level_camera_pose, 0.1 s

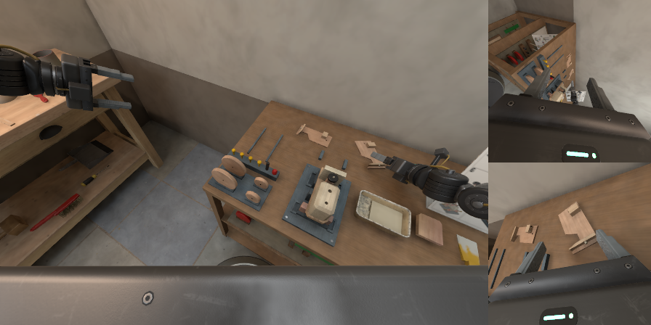R 544 555 401, -2 56 83, 93 31 -19, 97. L -318 288 435, 75 51 43, 44 -86 25, 71. Base. Head 0 55. Camera 1410, 0 82 57, 100 0 0
R636639350498556583593531481097 L421572359575551543544414525071 B500500500 E500500

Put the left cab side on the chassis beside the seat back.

R637641353499551586599512494097
